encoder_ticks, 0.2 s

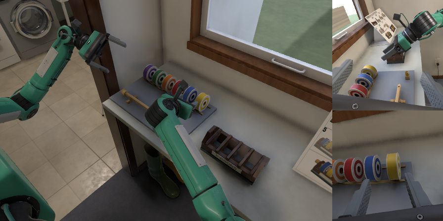R joints 58 36 -63 114 -165 73 66, 689 -115 147, 87 13 -48, 11 -99 -7, 54. L joints 38 33 -11 105 -76 73 -63, 601 162 275, 20 -96 -18, -91 -11 -40, 110. Torso joints 646. Camera 168 -473 741, 52 47 -71, 64 -77 -3
2706,2455,1329,3343,173,2880,2796,54,2481,2419,1926,3248,1180,2876,1334,110,646

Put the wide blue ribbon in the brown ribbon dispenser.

2825,2413,1176,3300,184,2933,2918,54,2483,2419,1926,3248,1180,2876,1336,110,645
